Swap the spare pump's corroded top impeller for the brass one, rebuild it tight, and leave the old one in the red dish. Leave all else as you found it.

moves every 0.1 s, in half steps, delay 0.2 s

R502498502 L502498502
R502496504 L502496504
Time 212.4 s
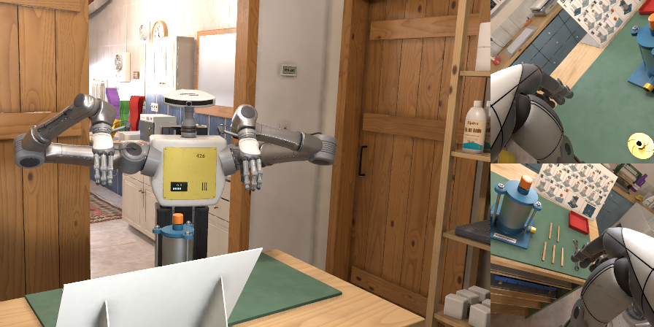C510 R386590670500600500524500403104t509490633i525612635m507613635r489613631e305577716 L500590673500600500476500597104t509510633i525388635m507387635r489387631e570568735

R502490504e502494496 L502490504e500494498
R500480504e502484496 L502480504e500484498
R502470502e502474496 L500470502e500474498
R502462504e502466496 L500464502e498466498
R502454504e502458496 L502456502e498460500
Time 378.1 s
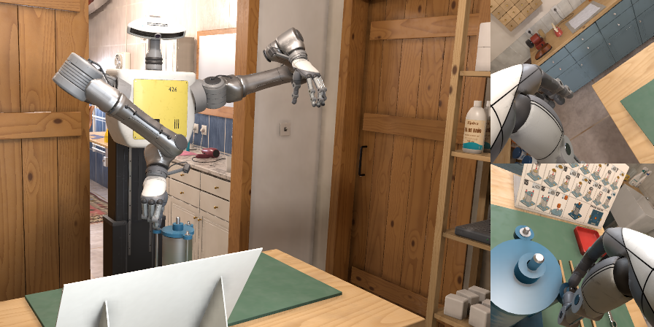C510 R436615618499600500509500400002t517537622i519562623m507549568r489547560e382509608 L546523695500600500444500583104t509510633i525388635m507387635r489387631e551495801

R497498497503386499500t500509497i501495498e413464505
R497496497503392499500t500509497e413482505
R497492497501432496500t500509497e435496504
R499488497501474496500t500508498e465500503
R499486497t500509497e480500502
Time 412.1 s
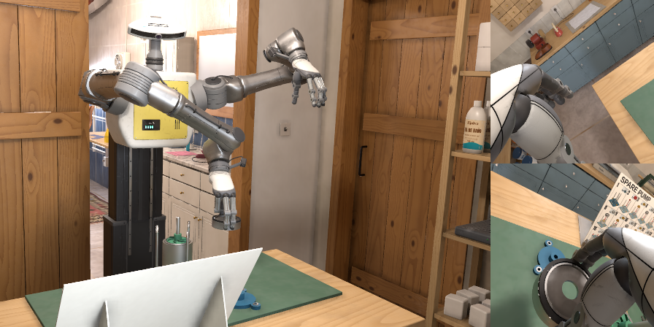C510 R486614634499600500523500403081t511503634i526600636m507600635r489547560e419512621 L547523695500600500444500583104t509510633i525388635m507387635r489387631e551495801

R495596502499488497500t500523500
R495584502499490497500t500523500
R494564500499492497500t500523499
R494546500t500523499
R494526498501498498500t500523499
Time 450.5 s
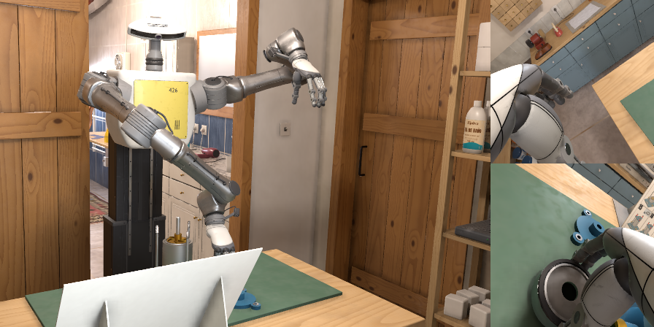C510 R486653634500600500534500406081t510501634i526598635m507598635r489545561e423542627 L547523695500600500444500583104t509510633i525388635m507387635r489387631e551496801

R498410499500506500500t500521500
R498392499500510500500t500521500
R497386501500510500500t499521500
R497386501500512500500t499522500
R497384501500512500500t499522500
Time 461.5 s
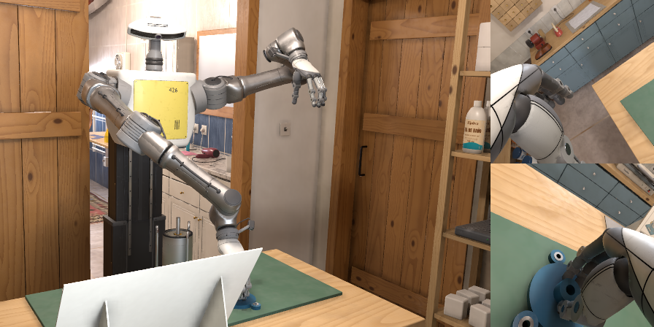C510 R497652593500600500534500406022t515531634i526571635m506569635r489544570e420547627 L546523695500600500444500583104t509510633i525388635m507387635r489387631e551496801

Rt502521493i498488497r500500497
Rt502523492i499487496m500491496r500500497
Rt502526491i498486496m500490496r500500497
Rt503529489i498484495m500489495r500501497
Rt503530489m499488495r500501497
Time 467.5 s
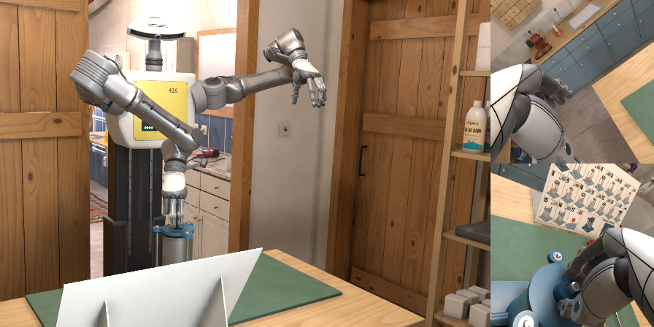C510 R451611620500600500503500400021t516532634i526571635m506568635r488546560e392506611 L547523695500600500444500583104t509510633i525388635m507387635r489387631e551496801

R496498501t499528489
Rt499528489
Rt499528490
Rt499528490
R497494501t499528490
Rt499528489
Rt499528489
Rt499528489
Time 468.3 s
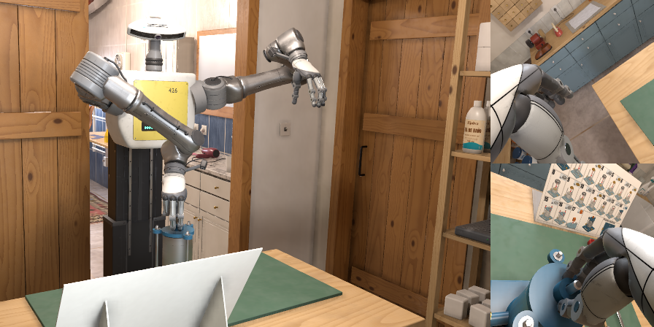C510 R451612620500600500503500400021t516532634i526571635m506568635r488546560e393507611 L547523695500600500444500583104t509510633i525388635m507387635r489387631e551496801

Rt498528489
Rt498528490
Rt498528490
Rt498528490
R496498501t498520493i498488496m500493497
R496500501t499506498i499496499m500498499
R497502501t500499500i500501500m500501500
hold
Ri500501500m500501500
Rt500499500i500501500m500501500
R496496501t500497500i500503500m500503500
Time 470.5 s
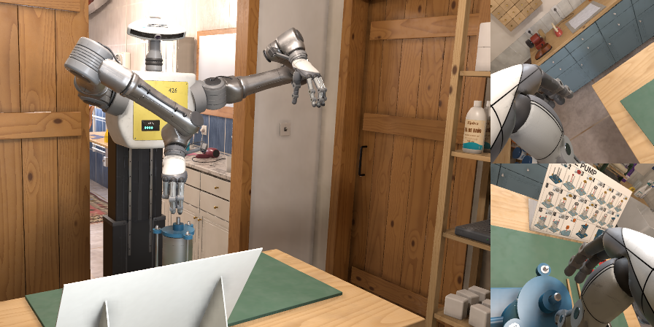C510 R451599620500600500503500400046t513520634i526582636m506582635r489543571e389498611 L547523695500600500444500583104t509510633i525388635m507387635r489387631e551496801

Rt499496501i498505501m500494498
Rt498487502i496515502m499481486
Rt496477500i495524500m499468466
Rt496476498i494524498m500472456
Rt498483497i494515497m501486466
Rm501497479
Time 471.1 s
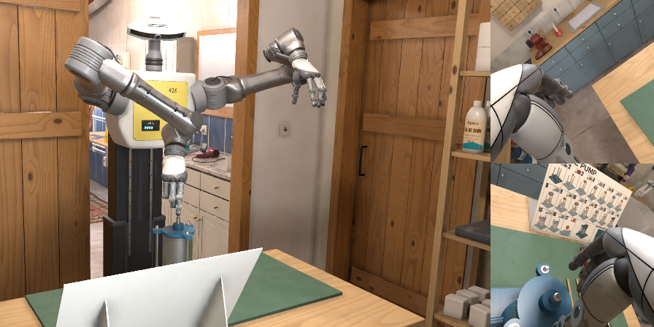C510 R451599620500600500503500400059t511503636i522602637m505555611r489543571e389498611 L546523695500600500444500583104t509510633i525388635m507387635r489387631e551496801

hold
Rm500500495
R497494501t501505501i500498501 Le503494497
R496474501t501508501i499495501
R489458496500504500500t502511501i500492501m500500499
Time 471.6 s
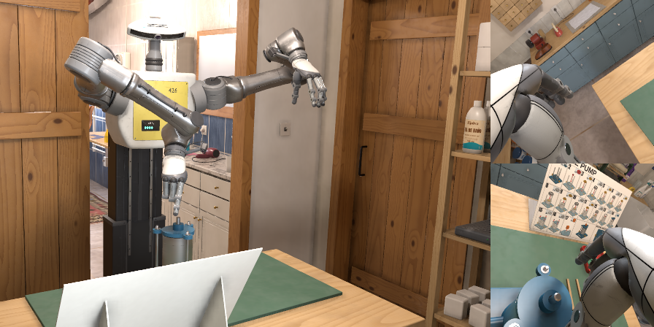C510 R451599620500600500503500400073t509490633i517612634m506547581r489543571e389498611 L546523695500600500444500583104t509510633i525388635m507387635r489387631e551496801

R460460482500512500500t502511500i500491500
R431474467500522500500t502510499i500495499
R409496457502530501500t502510495i500497498
R403512451502534501500t503510492i500496499
R401520450499536502500t503510489i500493496
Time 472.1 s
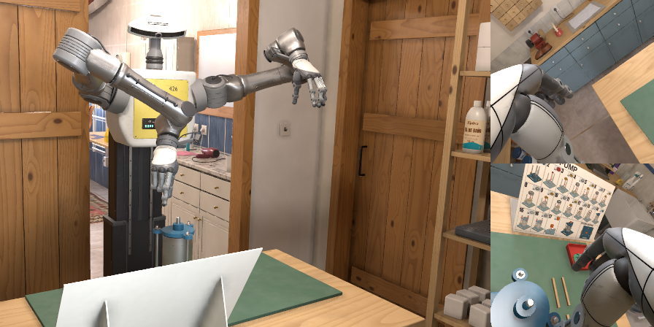C510 R442592615501600500492500400050t511507633i516599636m506547580r489543571e381492611 L547523695500600500444500583104t509510633i525388635m507387635r489387631e551495801

R402526453499536502500t503510492i500490493
R409540457500536500500t502510496i500490490e446522496
R417556460500534500500t501508499i500490491
R431574467499534502500i501490495
R445588474499534502500t500501500i501490498
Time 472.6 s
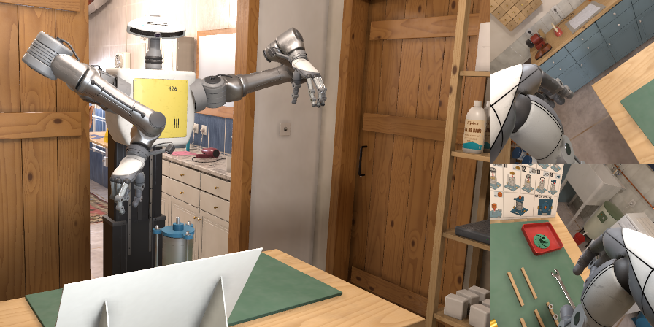C510 R417600603501600501461501408027t515523622i517586627m506547580r489543571e362496609 L546523695500600500444500583104t509510633i525388635m507387635r489387631e551495801

R460598482497536501500t500501500i501489500
R469602487498536499500t500502500i500495500
R472604488500534500500t500504500i500496500
R474600491500534500500i500498500
R475590491498530499500t500500499i500499500
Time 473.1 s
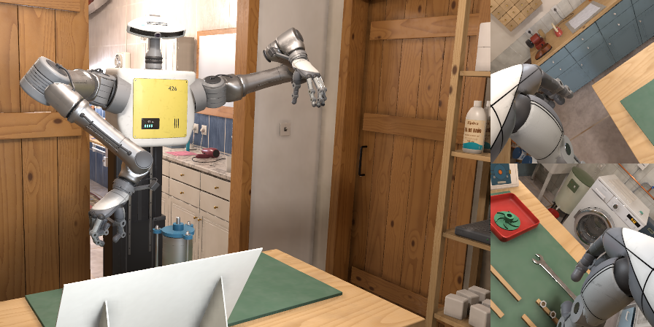C510 R406624597500600500434500425017t516527622i518572624m506547580r489543571e361512607 L546523694500600500444500583104t509510633i525388635m507387635r489387631e551495801

R479576493498524499500t500505499i501493498m500500499r500500499e520560503
R485552495498518499500t500502500i500499500m500500501r500500501
R491532497498512499500t500503500i501496499m500500501r501500500
R494514500t500508498i501492497m500500498r500500498
R497504501t500500501i500501500m500501500r500500501
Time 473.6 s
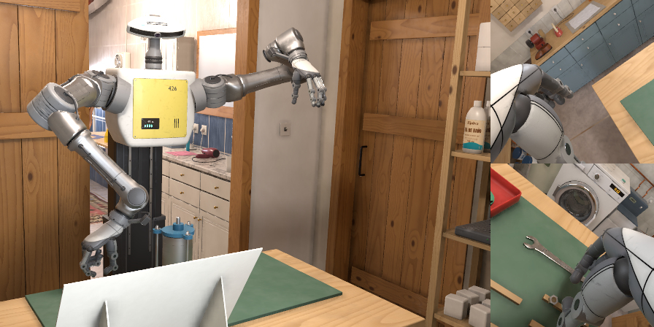C510 R401644594500600500419500442010t517531622i518569623m507547580r489543571e366529607 L546523694500600500444500583104t509510633i525388635m507387635r489387631e551494801

Rt500499501m500500501r500500501
Rm500500502
hold
hold
hold
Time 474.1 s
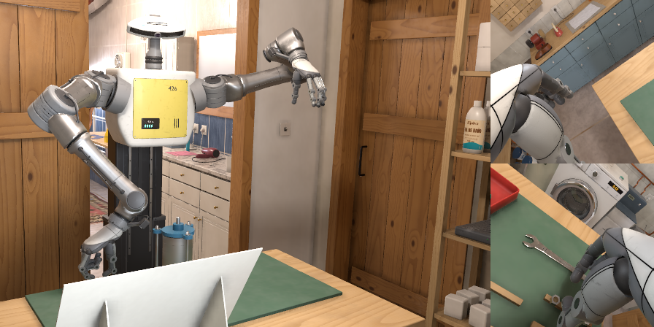C510 R400646594500600500418500443010t517532622i518570623m507547580r490543572e366531607 L546523695500600500444500583104t509510633i525388635m507387635r489387631e551494801

R499500502
hold
R499498502
hold
Rt500501500
R497510501
R499526502501498498500t500505499i500496499m500500499r500500499
R499538504t500501500i500499500m500501500r499500500
R499538504500498500500t500503499i500498499m500500499
R497530501t500499500i500500501m500500501
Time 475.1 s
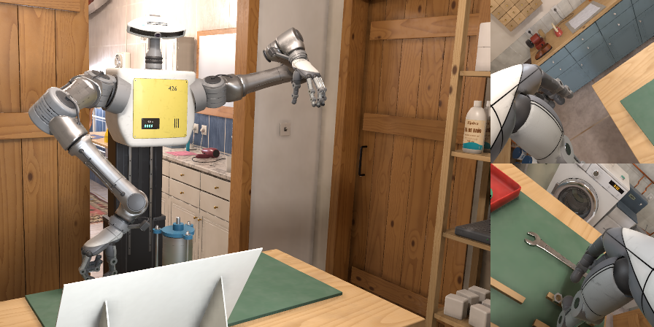C510 R401648594500600500418500442009t517533622i518569623m507547580r490543571e366533607 L546523695500600500444500583104t509510633i525388635m507387635r489387631e551494801

R497520501
R497512501
R499510502
R497508501
hold
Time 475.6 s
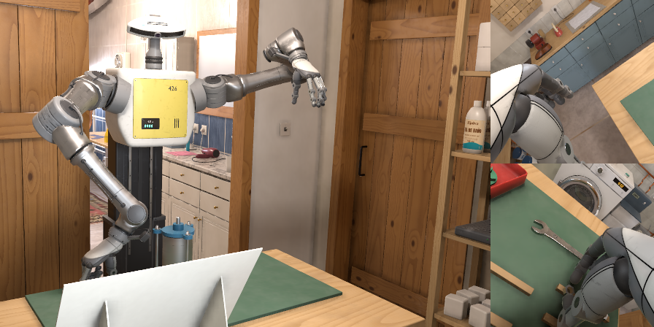C510 R401656594500600500419500442007t517534622i518569624m507547580r489543571e368539608 L546523695500600500444500583104t509510633i525388635m507387635r489387631e551494801

hold
R499498502
Rt500503501i500496500
Rt501504501i501495500
Rt501505500i501494500
Rt501506500i501494500
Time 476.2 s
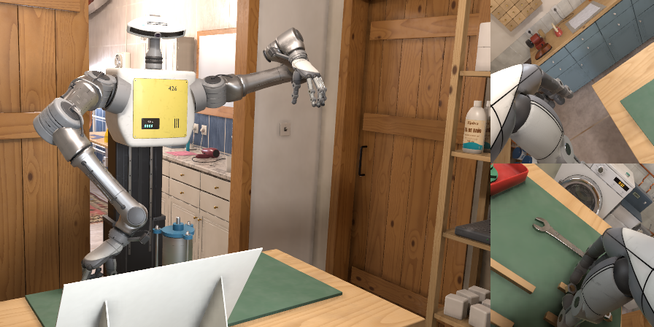C510 R401657594500600500419500442005t517535622i518567624m507547580r489543571e369540608 L546523695500600500444500583104t509510633i525388635m507387635r489387631e551494801

Rt500502499i500499499
Rt500504498i500496497m500500499r501500499
Rt501507497i501493496m500500496r501500497
Rt501508497i501492496
R497498501t500508498m500500496r500500497
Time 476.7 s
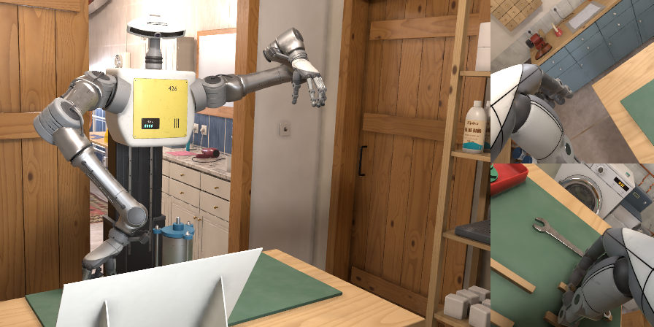C510 R401657594500600500419500442001t518538622i519564624m507547580r489543571e369540608 L546523695500600500444500583104t509510633i525388635m507387635r489387631e551494801

R497494501t500508498m500500497r500500497
R499478502500494500500t500507498m500500497r500500497
R504456501500486500500t500507497m500500497r500500497
R511430504500472500500
R518410504500454500500t500507497m500500497r500501497
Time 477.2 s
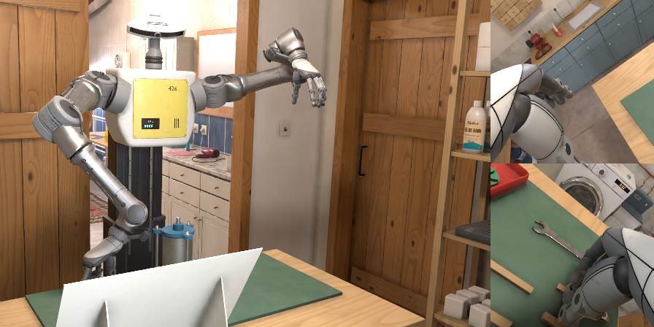C510 R401654595500600500421500439000t518539622i519563623m507547574r490544566e368538608 L546523694500600500444500583104t509510633i525388635m507387635r489387631e551494801

R523396506500440500500
R525390507500434500500t500507498m500500497r500501497
R525388509500432500500e466398505
R525390507500432500500t500507498m500501498r499501498e460398511
R533392508502434501500t500507498m500501498e462406516
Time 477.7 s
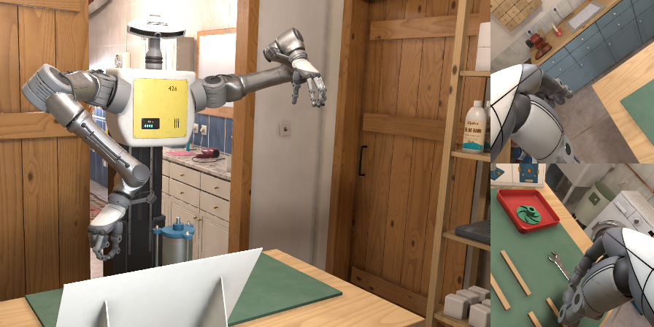C510 R407629596500600500457500410000t518539622i519563623m507547570r490545562e362517606 L546523695500600500444500583104t509510633i525388635m507387635r489387631e551494801

R547398512502434501500t500507498r500502499e470416519
R565416514500434500500t500507498m500501499e488432517
R584438519500432500500t500507498e513452511
R601462521501434498500t500507497e535470504
R609480522501434498500t500507497
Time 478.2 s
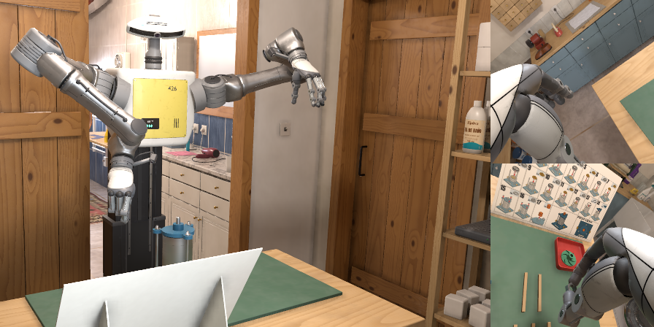C510 R419604598500600500517500401001t518539622i519563623m507548568r489547560e354494610 L546523695500600500444500583104t509510633i525388635m507387635r489387631e551495801

R610494524501434498500t500507497
R610498524501432498500t500507498
R604506524501434498500t500507498
R593516520501440498500t500507498e583496506
R565528514503452497500t500507498e575508505
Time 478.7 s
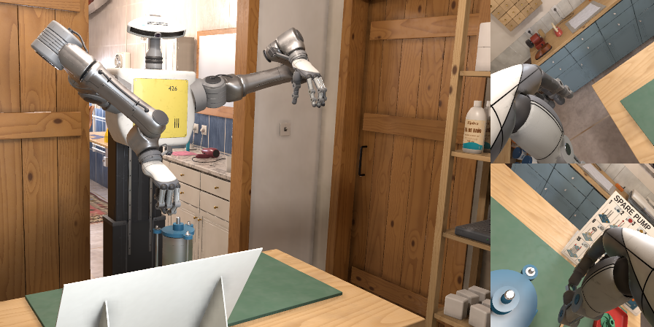C510 R448600604499600499571500429001t518539622i519563623m507549567r489547560e367488611 L546523694500600500444500583104t509510633i525388635m507387635r489387631e551495801

R532536507503464497500t500507498e549520500
R506532502501478496500t500507498e522520497
Rt500507498e510514497
Rt500507498
Rt499507497
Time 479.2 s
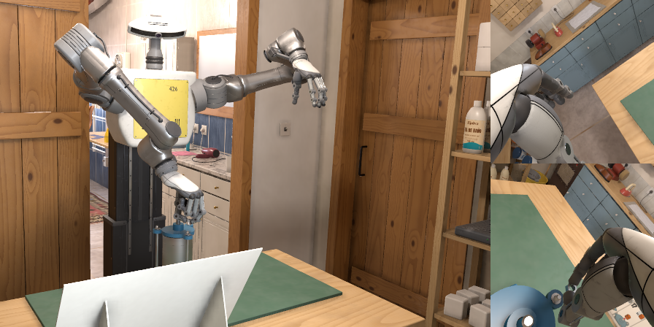C510 R460608607500600500591500458001t518539622i519563623m507549567r489547560e382490612 L547523695500600500444500583104t509510633i525388635m507387635r489387631e551495801

Rt499508497
R499500502t499508497
Rt499507498
R497502501t499507498
Rt499507498
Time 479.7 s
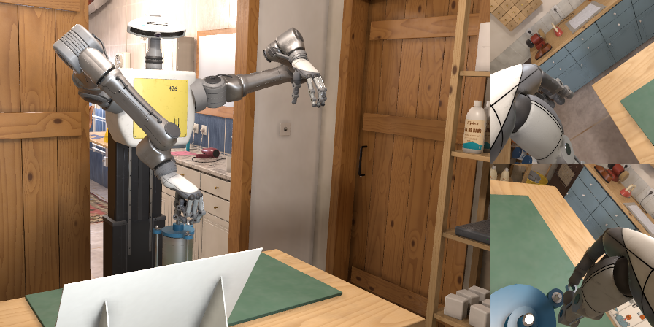C510 R460608607500600500590500457001t518539622i519563623m507549567r489547560e381490611 L546523695500600500444500583104t509510633i525388635m507387635r489387631e551494801

Rt499507498
Rt499507497
Rt499508497
R497502501t499508497
R497514503t499507498
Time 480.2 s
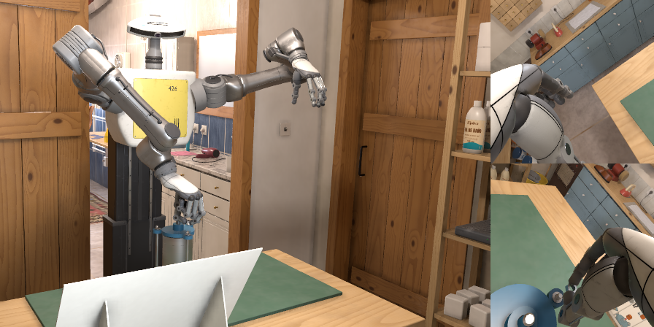C510 R460608607500600500590500457001t518539622i519563623m507549567r489547560e381491611 L546523695500600500444500583104t509510633i525388635m507387635r489387631e551494801

R495524502t499507498
R495524502t499507498
R495516502t499507498
R495510502t499507498
R497506501t499507497
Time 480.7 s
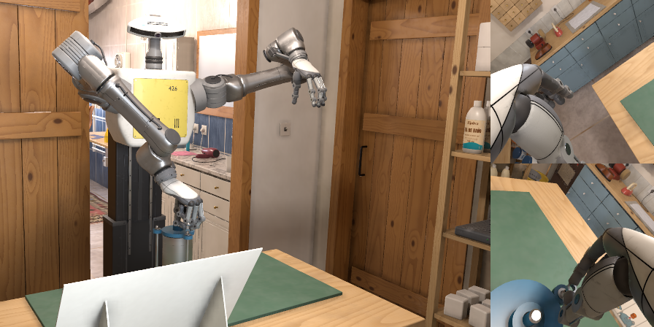C510 R460612607500600500590500457001t518539622i519563623m507549567r489547560e381495610 L546523695500600500444500583104t509510633i525388635m507387635r489387631e551494801

R497502501t499508497
Rt499508497
Rt499507498
Rt499507498
Rt499507498
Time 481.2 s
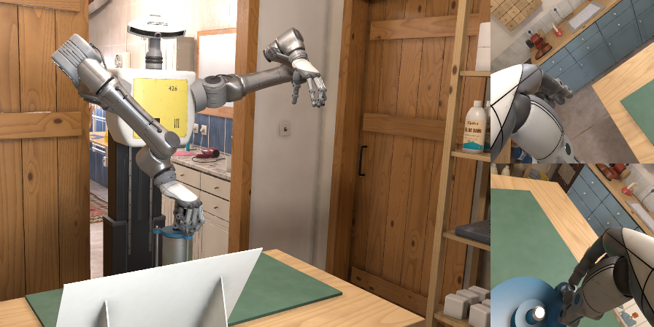C510 R459614607500600500590500457001t518539622i519563623m507549567r489547560e381497610 L546523695500600500444500583104t509510633i525388635m507387635r489387631e551494801

Rt499507498
Rt499507497
R495498502t499508497
Rt499508497
R496498501t499507498
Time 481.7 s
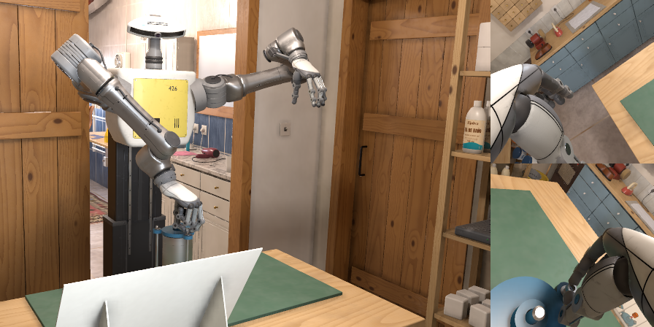C510 R459614607500600500590500457001t518539622i519563623m507549567r489547560e381497610 L546523695500600500444500583104t509510633i525388635m507387635r489387631e551494801

Rt499507498
R497498501t499507498
Rt499507498
R499498502499500502500t499507497
R499500502t499507497
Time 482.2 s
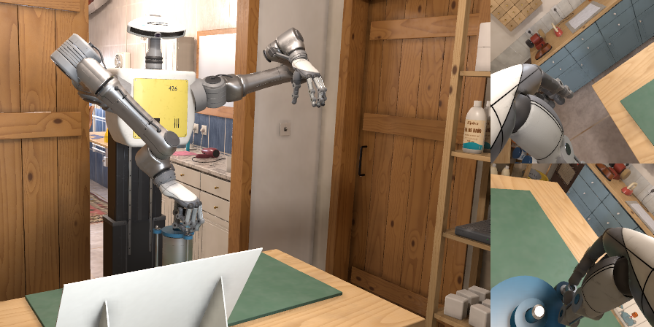C510 R459614607500600500590500457001t518539622i519563623m507549567r489547560e381497610 L546523695500600500444500583104t509510633i525388635m507387635r489387631e551494801

R497502501t499507497
R496504501t498507498
R496504501t498507498
R497504501500502500500t498507498
R497504501500506500500t498507498
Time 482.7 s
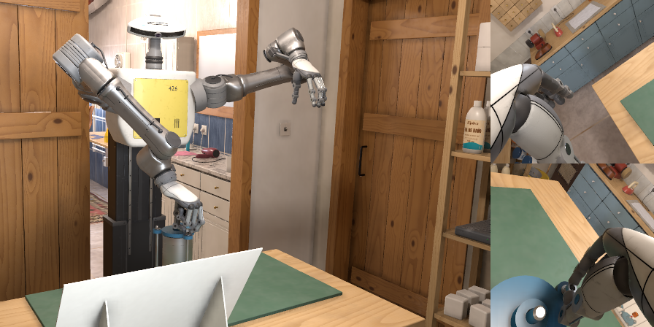C510 R459614607499600500590500457001t518539622i519563623m507549567r489547560e382497610 L547523695500600500444500583104t509510633i525388635m507387635r489387631e551494801

R497502503501518498500t498507498
R495500502501534498500t498508497
R495500502500562500500t498508497
R496500505500592500500t498507497e527548497
R498498506498610499500t498507497
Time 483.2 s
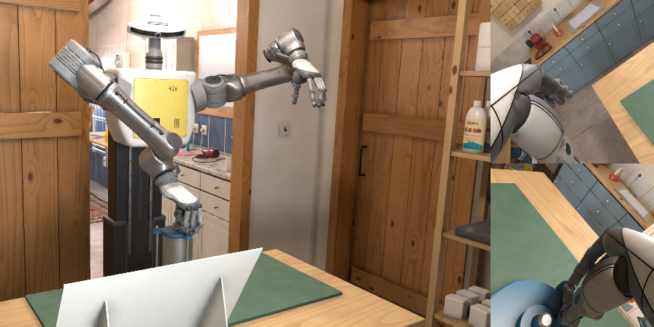C510 R459615607500600501581500441001t518539622i519563623m507549567r489547560e380501609 L547523695500600500444500583104t509510633i525388635m507387635r489387631e551494801

R498498506497616501500t498507498
R501498504497616501500t498507498
R501498504499616502500t498508497e586548520
R501498504499618502500t498508497
R501500504499618502500t498508497
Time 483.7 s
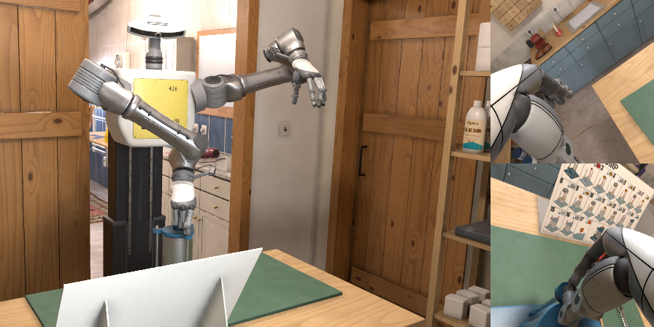C510 R459615607501600500496500400001t518538622i519563623m507549567r489547560e391512610 L547523695500600500444500583104t509510633i525388635m507387635r489387631e551495801

R501500503499616502500t498508497
R502498501499616502500t498508497
R502498501499616502500t498508497
R500498500500618500500t498508497e533540520
R500498500500618500500t498507498
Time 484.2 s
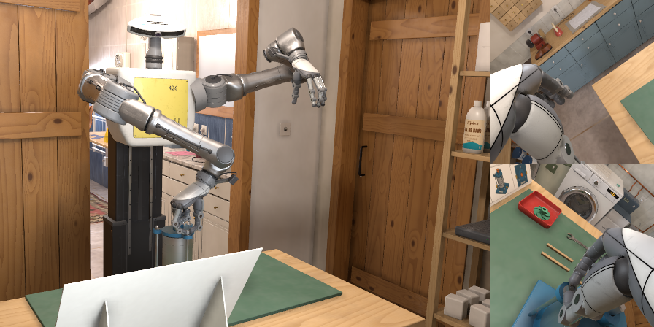C510 R460615608500600500411500454001t518539622i519563623m507549567r489547560e406525615 L546523695500600500444500583104t509510633i525388635m507387635r489387631e551494801

R501498498500616500500t498507498
R499498497500616500500t498507498
R499498497501616498500t498507498
R497498497501616498500t498507498i502492497
R497498497501618498500t498507497
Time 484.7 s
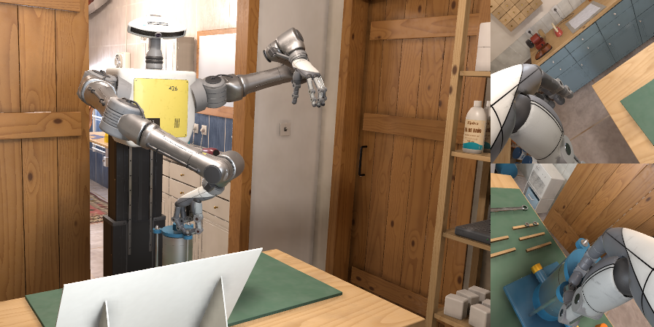C510 R460615608499600500416499554001t518540622i519564623m507549567r489547560e409537618 L546523695500600500444500583104t509510633i525388635m507387635r489387631e551494801

R495500496500618500500t498507497
R495500496501618498500t498506497
R494498498499616497500t498506498
R492498497499618497500t498506498
R492498497501618496500t498507498
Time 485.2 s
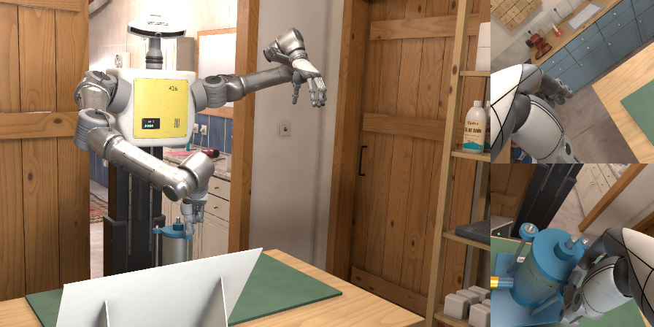C510 R461615607499600500504501600001t518539622i520564624m507549567r489547560e391545613 L547523695500600500444500583104t509510633i525388635m507387635r489387631e551494801

R492498497501618496500t498507498
R494496500501588496500t498507498
R496496501501544496500t498507498
Rt498507497
Rt498507497
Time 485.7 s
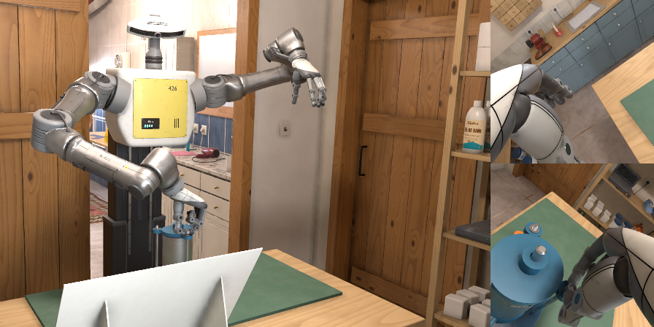C510 R460615607499600500581501559001t518539623i520564624m507549567r489547560e363546610 L546523695500600500444500583104t509510633i525388635m507387635r489387631e551494801

R496498501499500497500t498506497
R496498501499490497500t499503499i500496498
R497498501501474498500t500500501i500499500
R497498501500446500500t500499500i500501500
R499500502499418502500t500499500
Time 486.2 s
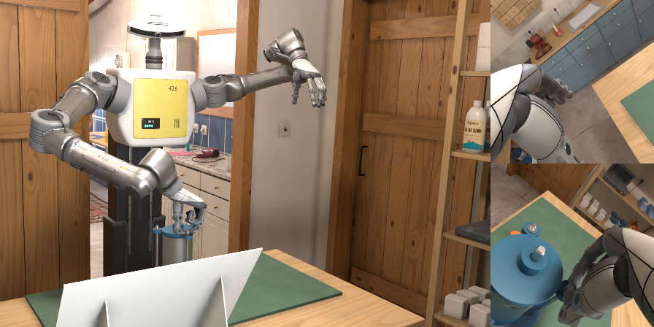C510 R460615607500600500581500559001t518539622i520564624m507549567r489547560e361547610 L547523695500600500444500583104t509510633i525388635m507387635r489387631e551494801

R501500503499400502500t500499499i500500499
R501500504500392500500t499498500i500501500
R501498504500390500500t499496500i500503500
R498498506499390502500t499496500i500503500
R498498506497390503500i500503500
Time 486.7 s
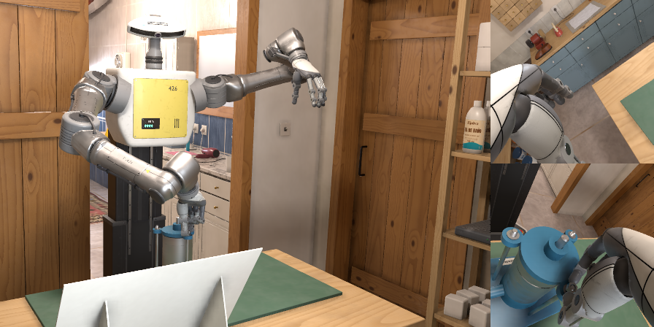C510 R460615607501600501512499599005t517537622i519567624m507549567r489547560e382547612 L547523694500600500444500583104t509510633i525388635m507387635r489387631e551494801

R497498503497390503500i500501500m500500501r500499501
R497496503497390503500
R495498502497392501500i500499500m500499503r500499503
R495498502497392501500m500499505r500499505
R495498502497390501500i499499500m500498508r500499506
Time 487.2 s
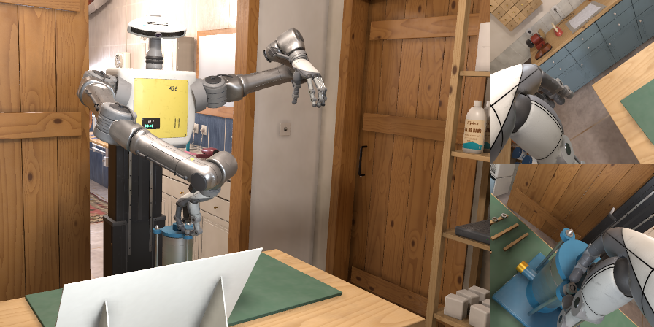C510 R460615607501600501430500572009t517533622i519569624m507549568r489546561e405540617 L547523695500600500444500583104t509510633i525388635m507387635r489387631e551494801

R495496502497390501500i499499500m500499508r500499506
R496496501497390501500m500500506r500499505
R494498500497392501500
R494498500499392502500m500500502r500499502
R496498501500392500500
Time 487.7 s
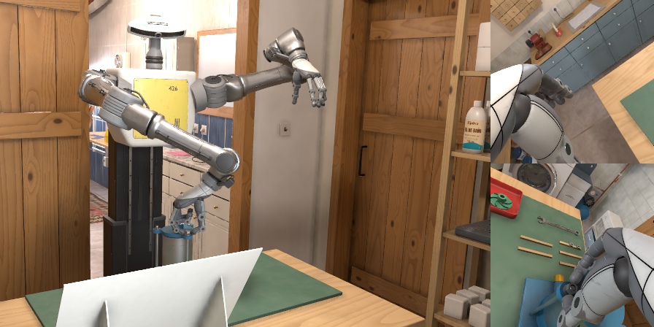C510 R460615608500600500404500472008t517533622i518568624m507547578r489544570e409529616 L547523695500600500444500583104t509510633i525388635m507387635r489387631e551494801

R496496501500392500500
R494496500500394500500
R494496500500394500500
R496494499501394498500
R496494499501392498500
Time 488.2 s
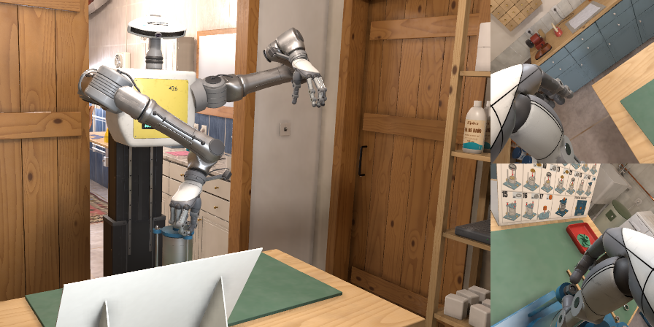C510 R459615607499600500470500405008t517533622i518568624m507547580r489543571e402516613 L546523695500600500444500583104t509510633i525388635m507387635r489387631e551494801

R496496499501392498500
R496498499501394498500
R494500498503392499500e444466495
R494504500503392499500
R497500497501420496500
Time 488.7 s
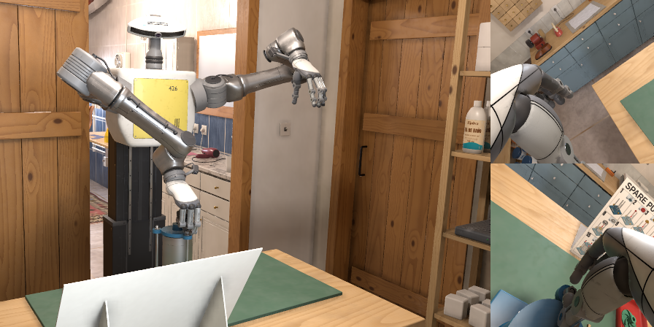C510 R460615607498600499562500421006t517536622i518568624m507547580r489543571e385505609 L547523695500600500444500583104t509510633i525388635m507387635r489387631e551494801

R499496497501462496500
hold
R498498499
hold
Rt500504500i500496500
